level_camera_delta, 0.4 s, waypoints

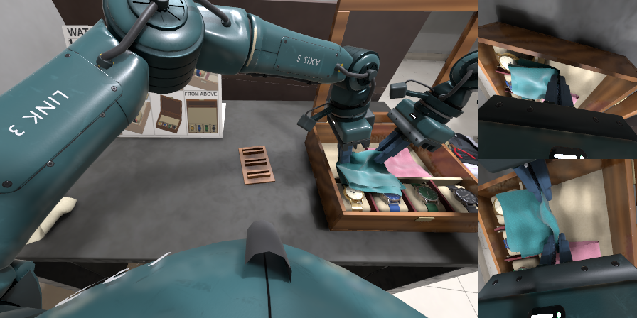R 332 353 320, -35 94 -7, 2 8 100, 8. L 246 353 317, 28 96 -8, 3 8 100, 3. Base. Head 6 49. Camera 434, 0 75 66, 100 0 0

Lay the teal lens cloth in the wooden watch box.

R500506509503500500497 L500506510503500500502 E500500
